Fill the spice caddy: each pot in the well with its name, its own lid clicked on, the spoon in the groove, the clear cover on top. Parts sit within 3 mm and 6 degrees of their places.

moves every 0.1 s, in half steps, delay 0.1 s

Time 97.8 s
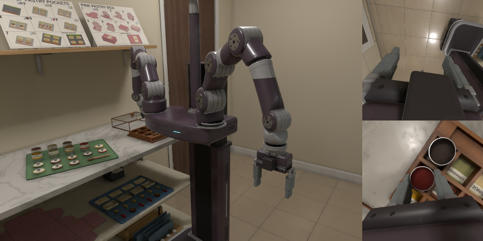C516 R454625656543590503506500400047e438508633 L570614430500600500429500570094e553498464

R500504500499500501508
hold
R499498499
R497484497
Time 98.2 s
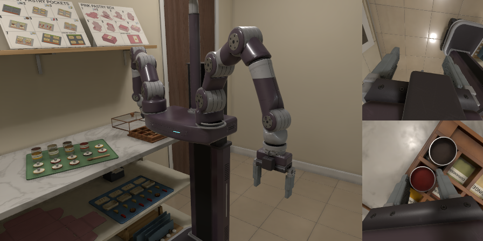C516 R454626656542591502506499400055e439509633 L570614431500600500429501570094e553498464

R497458497
R479452485500490500500
R449468461500474500500
R428486445500464500500
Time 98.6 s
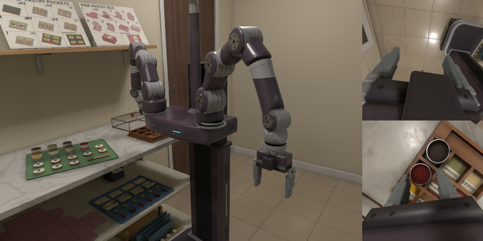C516 R449618652541591507516500401055e436501626 L571614431500600499429501570094e553498464

R418496441500462500500
R416500440500462500503
R416500440500462500500
R419500440497460500500
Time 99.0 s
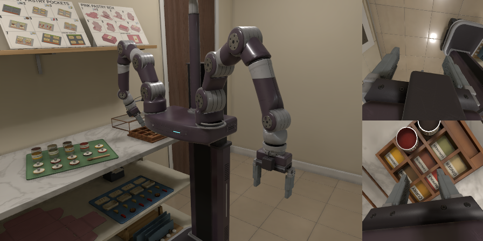C516 R430617639538590520544501410058e424500613 L570614430500600500429501570094e553498464

R416500440497460500500
R416502440499462501500
R416502440499462501500
R416500440499460501500
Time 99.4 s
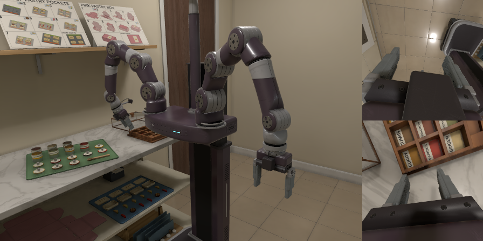C516 R411617626531590530569500427058e414500599 L570614430500600500429501570094e553498464

R416500440496460501500
R416502440497460500500
R413502440499460501500
R413502440499462501503
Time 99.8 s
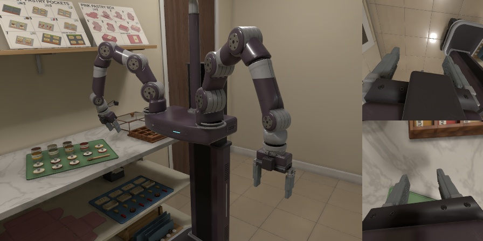C516 R393617612521590538587500451058e408502586 L570614430500600500429501570094e553498464

R415502438499462501500
R415500438499460501500
R413500437497460500500
R413500437497460500500
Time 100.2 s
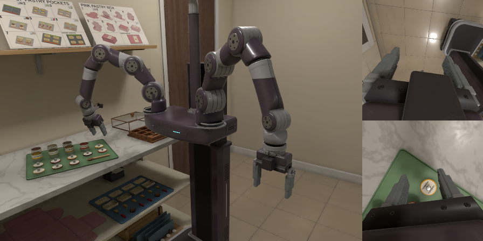C516 R374617598510590542598499479061e403505575 L570614430500600500429500570094e553498464

R413500437499460501500
R415500438499460501500
R413502437499460501500
R413502437499460501503
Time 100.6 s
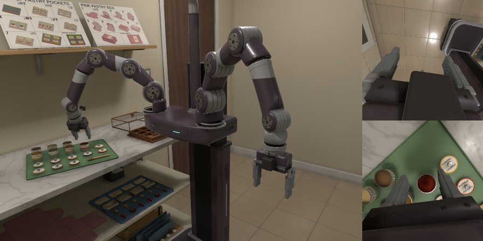C516 R355617585497590543600499509061e398511567 L570614430500600500429500570094e553498464

R413500437499460501500
R416500437497460503500
R416500437497460503500
R426500444499464501500
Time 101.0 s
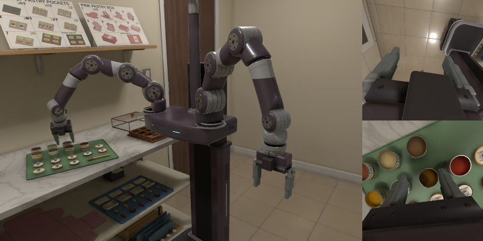C516 R336617570485591539592499538064e394519560 L570614430500600500429500570094e553498464

R442500456500472503500
R463498472500482503500
R484498490499492501500
hold
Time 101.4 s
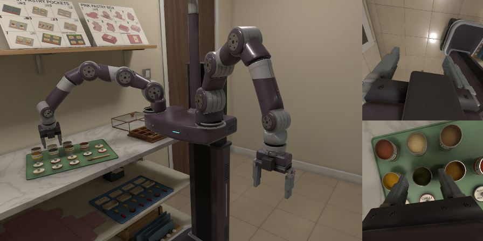C516 R327617564479591537586499551064e392523557 L570614430500600500429500570094e553498464

hold
R500500500
R500510500
R499528501
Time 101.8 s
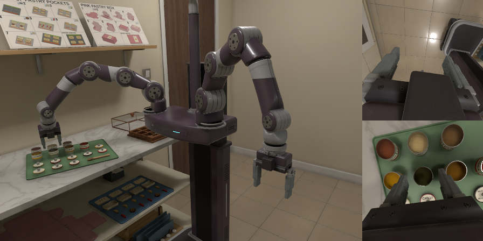C516 R327618564479591536586500551064e392524557 L570614430500600500429500570094e553498464

R497540503499498501500
R499540504
R500530503
R501512501
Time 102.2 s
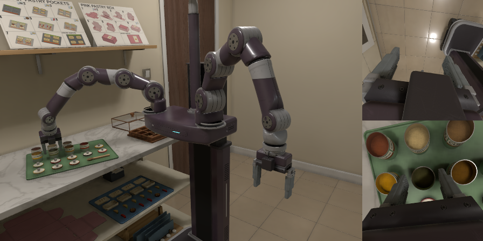C516 R326627564478591536586500552064e390530557 L570614430500600500429500570094e553498464

hold
hold
hold
R500498503500500500460
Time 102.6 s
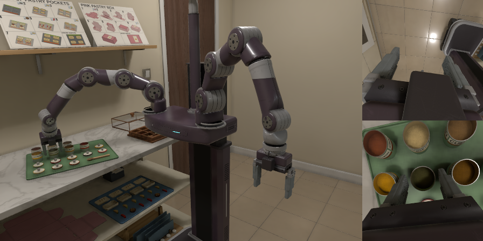C516 R327627564478591536586501552064e390530557 L570614430500600500429500570094e553498464

R500498503500500500460
R501500501500500500460
R501500501500500500490
R503484503500502500490
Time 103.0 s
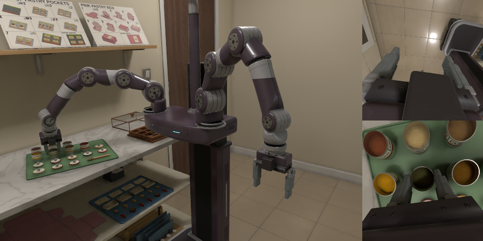C516 R326627564478591536586500552047e390530557 L570614430500600500429500570094e553498464

R506456506500504500490
R518434513501510501500
R541424527501520499500
R562436542501530499500
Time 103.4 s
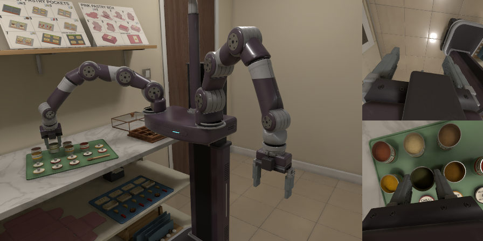C516 R331615567480590538590501545047e394519559 L570614430500600500429501570094e553498464

R581460555501540499500
R589480560501546499500
R594492562500548497500
R596498562500550497500
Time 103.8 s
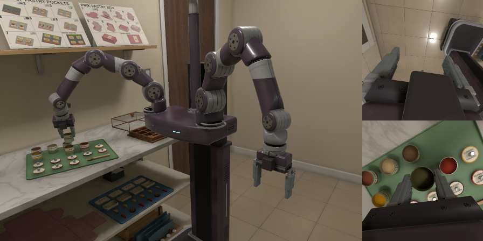C516 R350609579493591542599501514047e401508564 L570614430500600500429500570094e553498464

R598498563501550499500
R598498563501548499500
R598498560500548497500
R596498559500550497500
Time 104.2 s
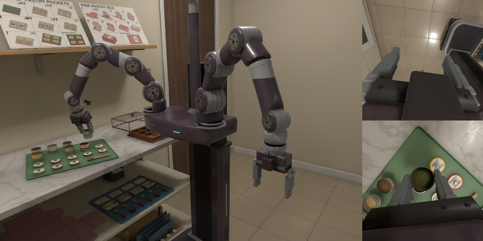C516 R371609592509591541597501477047e406501572 L570614430500600500429500570094e553498464

R596498559501550499500
R596498559501548499500
R596498559501548499500
R595498558501548499500
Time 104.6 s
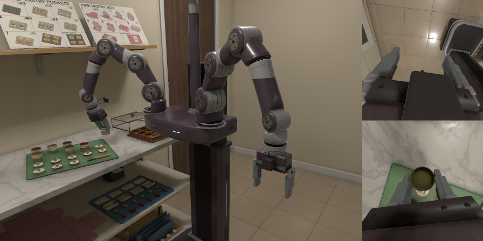C516 R392609605523591535582501443047e412497582 L570614430500600500429500570094e553498464

R596498559500548497500
R595498558500548497500e523486556 Le499500501
R594498556501548499500
R592498555501548499500
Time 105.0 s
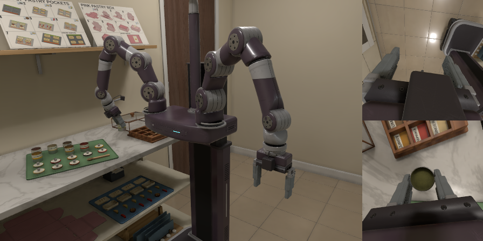C516 R413609617535591523556500417047e418494594 L570614430500600500429501570094e553498464

R592498555501548499500
R592500555501548499500
R592502555501548499500
R579504548501542499500
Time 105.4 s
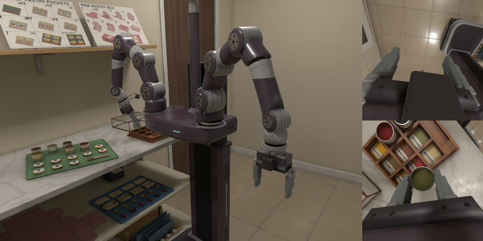C516 R434610629541591509522499402047e428493608 L570614430500600500429500570094e553499464

R560510537501532499500
R537512522503518497500
R514506508
R501500501501502499500
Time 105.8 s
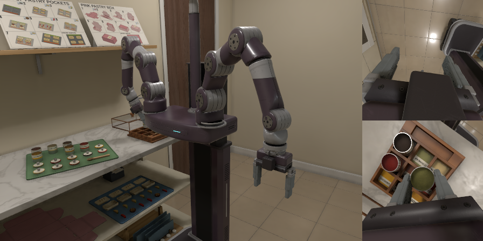C516 R443612635543590503507500400047e433495614 L570614431500600500429500570094e553499464

R499498499
hold
hold
R524502501499500501500
R547504501
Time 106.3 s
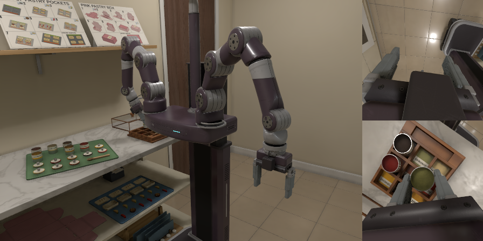C516 R443612635543590503506500400047e434495615 L570614430500600500429501570094e553499464

R554510500
R551518500
R531526500
R511532500
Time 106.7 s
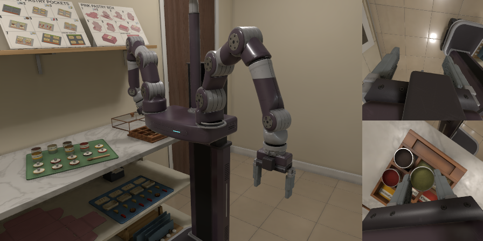C516 R455615635542591502506499400047e439497619 L570614430500600500429500570094e553499464

R500534500
R497532500
R497530500
R500526500
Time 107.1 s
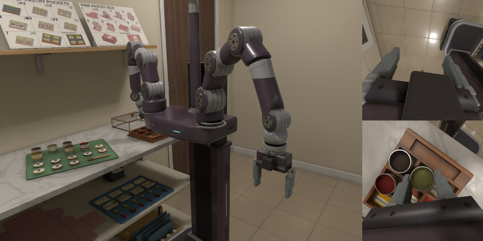C516 R455623635542591502506499400047e436504623 L570614430500600500429500570094e553499464

R500514500
hold
hold
hold
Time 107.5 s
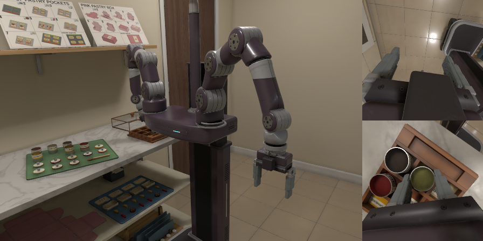C516 R455625635542591503506500400047e436505623 L570614430500600500429500570094e553499464

R499502499500498500510
R499502499500498500508
R500502500
R500500500
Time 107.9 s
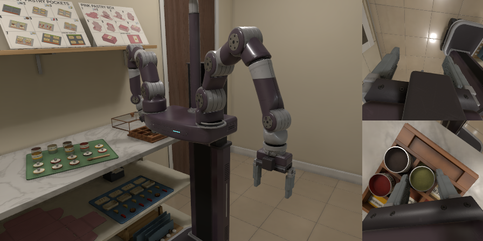C516 R455626635542590503507500400055e436506623 L570614430500600500429500570094e553499464

R499494499
R499470499
R493448496500496500500
R462454479500482500500
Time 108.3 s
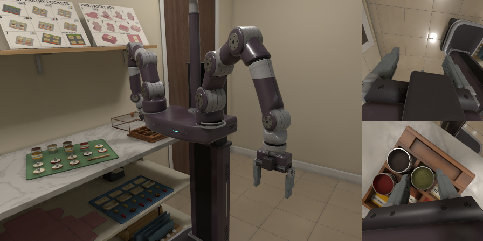C516 R455620634542591504508500400055e437500620 L570614431500600500429501570094e553498464

R428474462500466500500
R409490452499456499500
R406498449497452500503
R406500449499452501500
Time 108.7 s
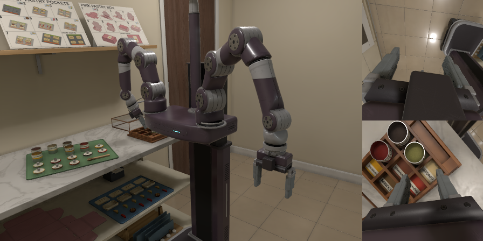C516 R436616625540590517539500408058e426497606 L570614430500600500429501570094e553499464

R405502448499454501500
R404502450497454500500
R402500448497452500500
R402502448497452503500
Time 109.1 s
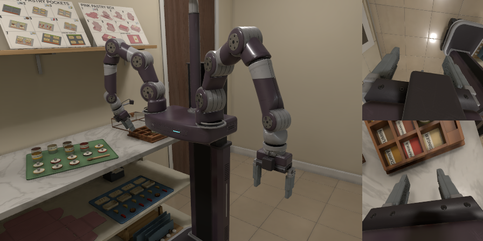C516 R415616613532590530569500427058e415498591 L570614430500600500429501570094e553498464

R402502448497452503500
R402500448499452501500
R401500447499452501500
R401502447499452501500
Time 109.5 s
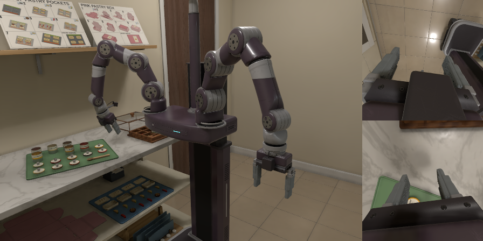C516 R394616602519590539590500457058e409500579 L570614430500600500429501570094e553499464

R401502447499452501503
R401500447497452500500
R399500445497452500500
R402500445499452501500
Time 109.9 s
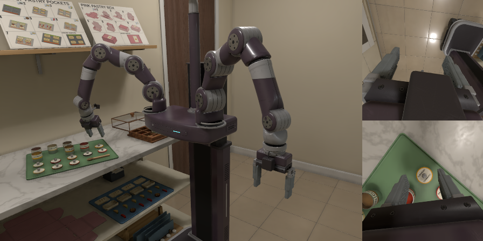C516 R372616590505590542600499492061e404505570 L570614430500600500429500570094e553499464

R401500444497452503500
R401500444497452503500
R401500444500452503500
R401500444500452503500
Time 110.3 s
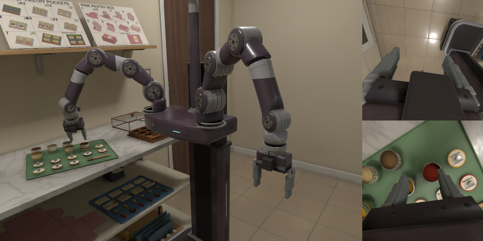C516 R350616578489591541596499528061e399511563 L570614430500600500429500570094e553499464

R401500444499452501503
R402500442499452501500
R402498442497450503500
R402498442497450503500
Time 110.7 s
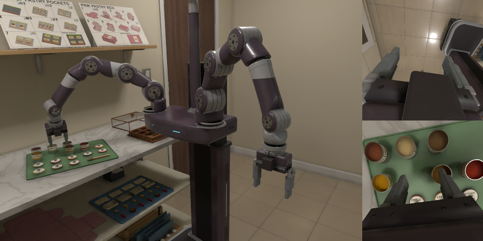C516 R328616565476591534580499560064e394520559 L570614430500600500429500570094e553499464

R406498444499454501500
R422500454499462501500
R443500466499472504500
R470498482499484504500
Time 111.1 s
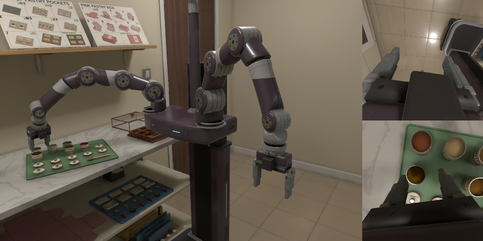C516 R311617555467591526560499580064e389531556 L570614430500600500429500570094e553498464

hold
hold
hold
R499520501499498501500
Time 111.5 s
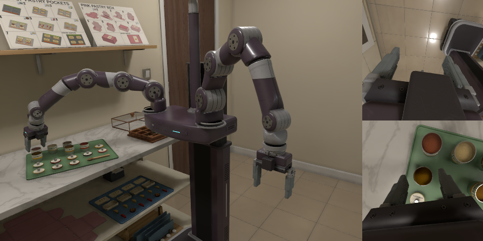C516 R310616554466591525558500582064e389532556 L570614430500600500429500570094e553498464

R497540500
R497546500
R499540501
R500522503
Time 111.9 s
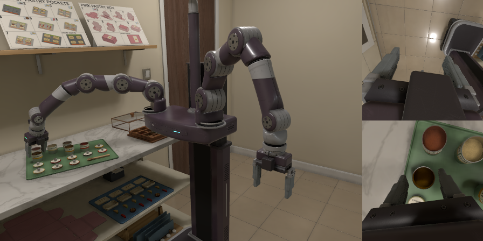C516 R309626554465591524557500582064e387539556 L570614430500600500429500570094e553499464

hold
R501498501
hold
R501498501500500500460
R501498501500500500460
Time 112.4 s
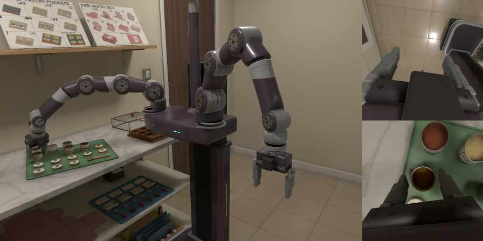C516 R309627554465591524557500582062e387540556 L570614430500600500429500570094e553498464

R501498501500500500460
R501498501500500500490
R501494501500500500490
R506470506500504500490
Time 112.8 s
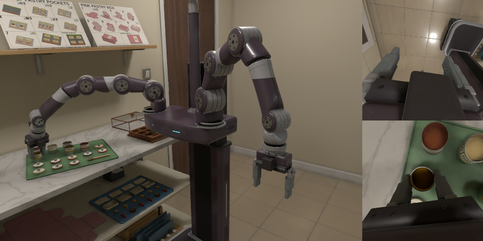C516 R309626554465591524557500582047e387539556 L570614430500600500429500570094e553499464

R513442513500508500500
R531432531500518500500
R553436552500530500500
R568458570501540499500
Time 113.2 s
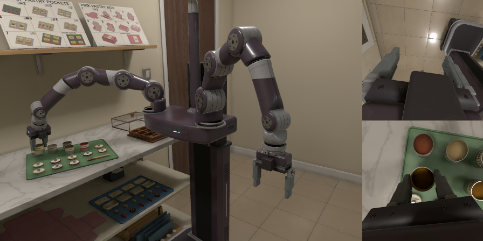C516 R316614560468590528568501574047e391525559 L570614430500600500429501570094e553498464

R577480579500546497500
R581492580500548497500
R582496582501550499500
R584498583501550499500
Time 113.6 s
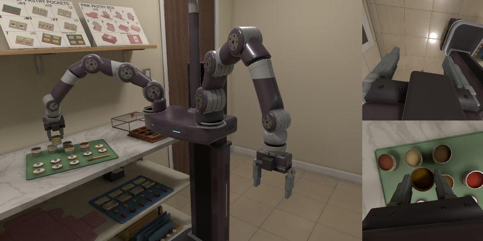C516 R333611577480591537589501545047e396514565 L570614430500600500429501570094e553499464

R585498582501550499500
R585498582501550499500
R585498582501548499500
R584498580500548497500
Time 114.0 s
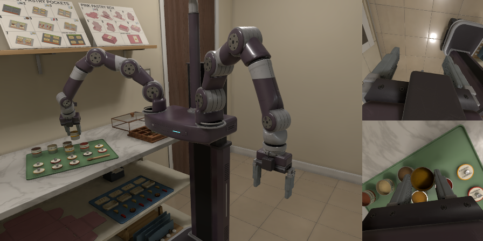C516 R352611595495591542599501510047e400507573 L570614430500600500429500570094e553499464

R584498580500550497500
R584498577501550499500
R585498576501548499500
R584498577501548499500
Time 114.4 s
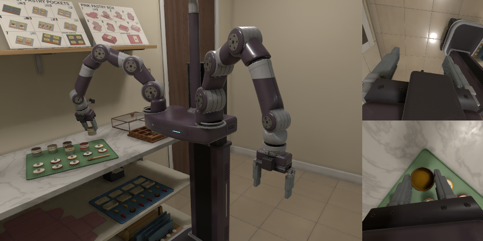C516 R370611611510591540596501473047e405503584 L570614430500600500429500570094e553499464

R584500577501548499500
R584498577501550499500
R584498575501550499500
R582498573501548499500
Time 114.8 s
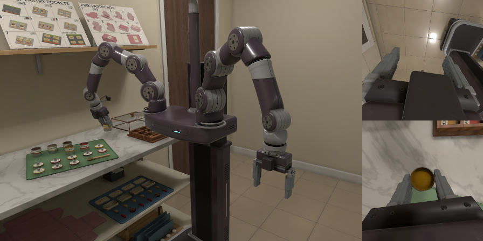C516 R388611628525591534580501440047e410501596 L570614430500600500429500570094e553499464

R582498573501548499500
R582498573501548499500
R582498573501548499500
R581498575501548499500
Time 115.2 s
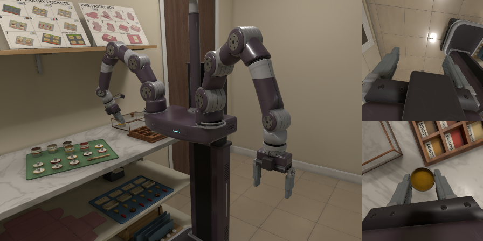C516 R406611644535591522553500415047e417501609 L570614430500600500429500570094e553499464

R580498573501548499500
R578500572501548499500
R575500569501546499500
R562498556501538499500
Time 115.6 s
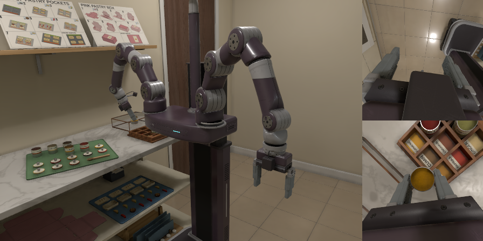C516 R424611660541591508519500402047e426504623 L570614431500600500429500570094e553499464

R544498541501528499500
R524500521501514499500
hold
R500498500
